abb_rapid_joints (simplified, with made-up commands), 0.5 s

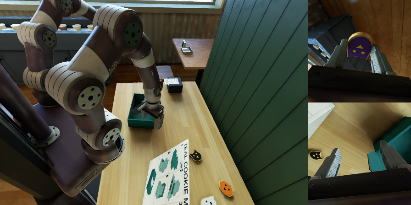R joints -1 -6 50 113 -1 22 2, 315 -187 970, 0 -1 -100, 0 100 -1, 84. L joints 23 23 24 73 -34 37 107, 541 474 1123, 28 49 -83, -90 -18 -40, 52. Torso joints 760. Base. Camera -47 -473 1545, 57 44 -69, 64 -77 3
T_ROB_R: MoveAbsJ [-0.8,-6.0,50.2,113.5,-0.9,22.3,1.5], v10, fine, tool0;
T_ROB_R: g_MoveTo 84.3;
T_ROB_L: MoveAbsJ [22.9,22.9,23.9,73.1,-34.4,37.1,107.4], v10, fine, tool0;
T_ROB_L: g_MoveTo 52.3;
Set_torso [760.5];
Set_base [0.0,0.0,0.0];

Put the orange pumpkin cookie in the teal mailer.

T_ROB_R: MoveAbsJ [11.5,-11.1,42.7,118.8,-5.0,24.9,-4.0], v200, fine, tool0;
T_ROB_L: MoveAbsJ [22.9,21.9,26.4,71.3,-34.3,37.2,107.3], v20, fine, tool0;
T_ROB_L: g_MoveTo 50.3;
Set_torso [762.6];
Set_base [0.0,-0.1,0.0];
